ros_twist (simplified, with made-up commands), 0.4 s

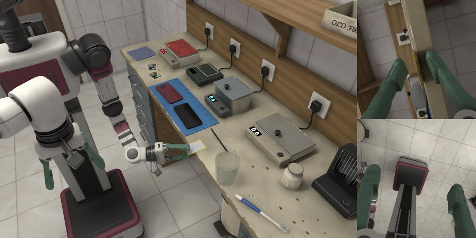R 525 52 326, 0 0 -100, 0 -100 0, 100. L 336 421 1, 41 91 0, 0 0 -100, 31. Camera 974 120 808, -68 30 -67, 44 89 -5

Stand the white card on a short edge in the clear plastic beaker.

right_twist: {linear: {x: 0.000, y: 0.000, z: 0.000}, angular: {x: 0.00, y: 0.00, z: 0.00}}
right_gripper: {position: 0.100}
left_twist: {linear: {x: -0.001, y: 0.013, z: 0.000}, angular: {x: 0.00, y: 0.00, z: -0.01}}
left_gripper: {position: 0.020}
